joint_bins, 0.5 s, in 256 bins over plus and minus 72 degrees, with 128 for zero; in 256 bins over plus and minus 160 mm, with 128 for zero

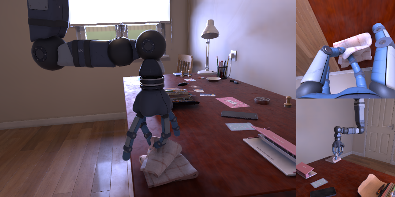R joints 13 -16 115 -2 -100 38, 202 -45 819, 0 0 -100, 66 -76 0, 4, tips 0 -11 145, 89 0 145, 2 9 144, -89 0 145. Torso joints 549. Base. Camera 201 -541 1085, -2 96 -28, 100 1 -4

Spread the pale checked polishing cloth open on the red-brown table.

98 124 129 126 132 226 0 128 128 128 128 128 128 128 128 128 128 128 128 128 128 128 128
